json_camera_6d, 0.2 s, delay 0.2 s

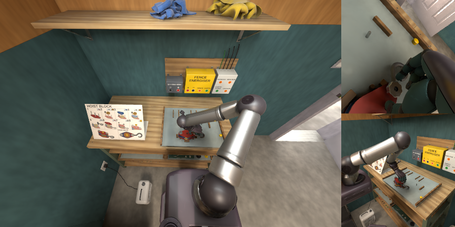R 183 148 881, 0 63 78, 97 -17 14, 24, tips 15 20 124, 15 75 125, 6 43 74, -10 40 66, -21 39 59. Base. Camera 866, 0 -63 -78
{"arm": {"position": [0.183, 0.148, 0.881], "rotation": [-0.222, -0.756, 0.616, 0.975, -0.172, 0.140], "gripper": 0.024, "thumb": [0.015, 0.020, 0.124], "index": [0.015, 0.075, 0.125], "middle": [0.006, 0.043, 0.074], "ring": [-0.010, 0.040, 0.066], "little": [-0.021, 0.039, 0.059]}, "base": [0.000, 0.000, 0.000]}

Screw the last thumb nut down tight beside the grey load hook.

{"arm": {"position": [0.184, 0.149, 0.880], "rotation": [-0.957, -0.228, 0.182, 0.292, -0.745, 0.600], "gripper": 0.024, "thumb": [0.015, 0.020, 0.124], "index": [0.015, 0.075, 0.126], "middle": [0.006, 0.043, 0.074], "ring": [-0.010, 0.040, 0.065], "little": [-0.021, 0.039, 0.059]}, "base": [0.000, 0.000, 0.000]}
